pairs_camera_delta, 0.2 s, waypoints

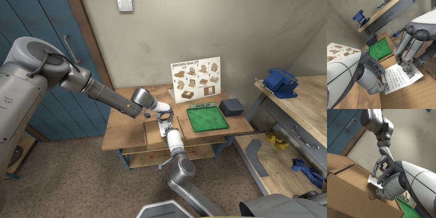R 26 139 669, -10 5 99, -10 -99 4, 11, tips 17 39 134, 25 66 136, 7 66 135, -11 43 71. L 9 69 729, 2 69 73, -95 23 -19, 29, tips 15 -28 135, 25 -73 136, 7 -73 135, -11 -44 71. Base. Head -9 46. Camera 669, 0 -70 -72

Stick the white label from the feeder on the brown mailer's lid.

R: position x=+1 y=+4 z=+5 rotation rx=-0.3 ry=+0.2 rz=-0.1 grip=+21 thumb thumb_x=-4 thumb_y=-21 thumb_z=+2 index index_x=+0 index_y=+0 index_z=+0 middle middle_x=+0 middle_y=+0 middle_z=+0 ring ring_x=+0 ring_y=+0 ring_z=+0 | L: position x=+0 y=+1 z=+2 rotation rx=+0.0 ry=+0.0 rz=+0.0 thumb thumb_x=+0 thumb_y=+0 thumb_z=+0 index index_x=+1 index_y=+0 index_z=-1 middle middle_x=+0 middle_y=+0 middle_z=+0 ring ring_x=+0 ring_y=+0 ring_z=+0 | base forward=+0 left=+0 turn_left=+0.0
